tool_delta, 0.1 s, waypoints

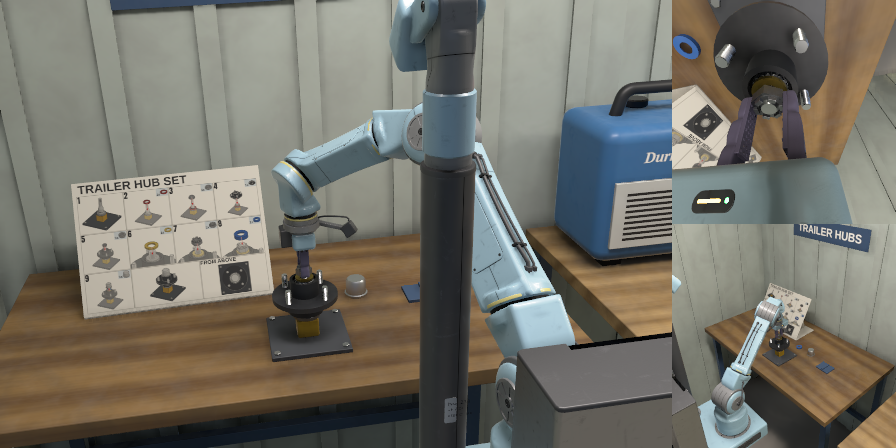R -88 631 1261, 0 100 0, 20 0 -98, 27. Base. Camera 791, -2 39 92, 100 4 0

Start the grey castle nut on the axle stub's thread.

R497500501500501525473 B500500500
